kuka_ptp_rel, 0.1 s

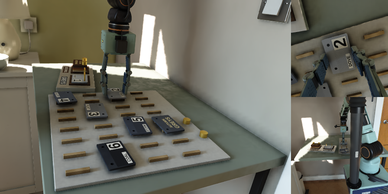R joints -26 27 -19 101 11 54 -77, 511 94 41, 0 0 -100, 98 -18 0, 55. Torso joints 261. Base. Camera 195 -588 319, 50 78 -37, 86 -50 11

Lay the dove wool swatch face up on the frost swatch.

PTP_REL {A1 -1.00, A2 -0.82, A3 -0.69, A4 -0.22, A5 -0.11, A6 1.07, A7 3.49}
GRIP(49.0)
